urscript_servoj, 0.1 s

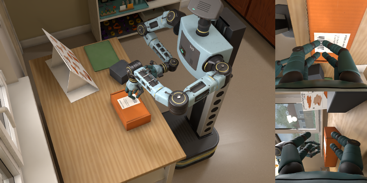R joints 35 47 -116 131 -72 -100 -76, 337 -122 98, 100 7 0, 0 0 -100, 50, tips 19 -33 131, 19 33 131, -19 33 131, -19 -33 131. L joints 83 19 -87 95 83 -91 -100, 441 9 119, 0 0 -100, 100 7 0, 4, tips 19 10 131, 19 -10 131, -19 -10 131, -19 10 131. Torso joints 664. Base. Camera 868 1011 1477, -26 -58 -77, -92 39 1
servoj([0.6142, 0.8205, -2.0207, 2.2797, -1.2601, -1.7421, -1.3330]) # right
rq_move(141) # right
set_thumb([0.019, -0.033, 0.131]) # right
set_index([0.019, 0.033, 0.131]) # right
set_middle([-0.019, 0.033, 0.131]) # right
set_ring([-0.019, -0.033, 0.131]) # right
servoj([1.4462, 0.3279, -1.5267, 1.6550, 1.4519, -1.5809, -1.7488]) # left
rq_move(246) # left
set_thumb([0.019, 0.010, 0.131]) # left
set_index([0.019, -0.010, 0.131]) # left
set_middle([-0.019, -0.010, 0.131]) # left
set_ring([-0.019, 0.010, 0.131]) # left
set_torso([0.664])
set_base([0.000, 0.000, 0.0000])

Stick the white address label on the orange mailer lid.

servoj([0.6138, 0.8192, -2.0205, 2.2791, -1.2603, -1.7428, -1.3349]) # right
set_thumb([0.019, -0.034, 0.132]) # right
set_ring([-0.019, -0.033, 0.132]) # right
servoj([1.4634, 0.3975, -1.5056, 1.7134, 1.4744, -1.6040, -1.7616]) # left
rq_move(173) # left
set_thumb([0.019, 0.028, 0.131]) # left
set_index([0.019, -0.028, 0.131]) # left
set_middle([-0.019, -0.028, 0.131]) # left
set_ring([-0.019, 0.028, 0.131]) # left
set_base([0.000, 0.000, -0.0002])
